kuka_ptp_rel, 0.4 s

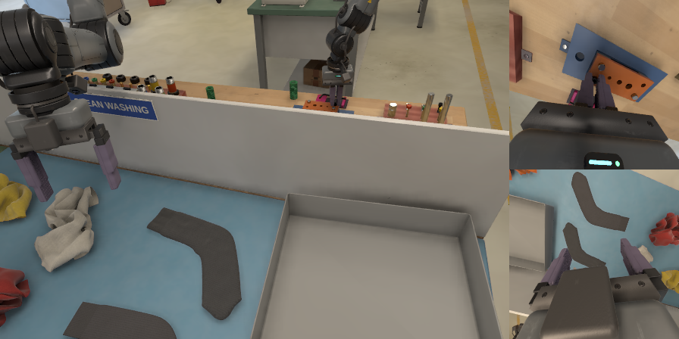R joints 25 -2 -1 92 -6 -103 7, 597 -221 386, 24 0 -97, 0 -100 0, 94. L joints 6 72 -101 104 5 -32 -103, 19 400 84, 0 0 -100, -24 -97 0, 10. Torso joints 786. Base. Camera 1017 15 727, -75 6 -66, 16 98 -9

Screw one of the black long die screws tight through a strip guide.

L: PTP_REL {A1 5.24, A2 -0.47, A3 -6.72, A4 -0.14, A5 1.51, A6 0.30, A7 -43.93}
L: GRIP(25.4)
